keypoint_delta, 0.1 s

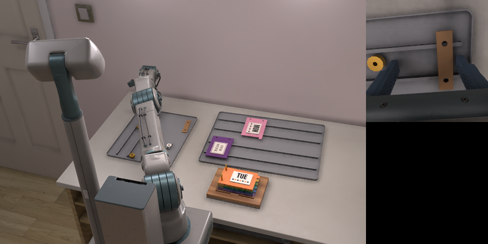R -243 1259 1772, -14 99 4, 35 1 94, 83. Base. Camera 1285, -4 59 80, 100 6 0

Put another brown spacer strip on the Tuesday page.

R501500500514501538486500463 B500500500
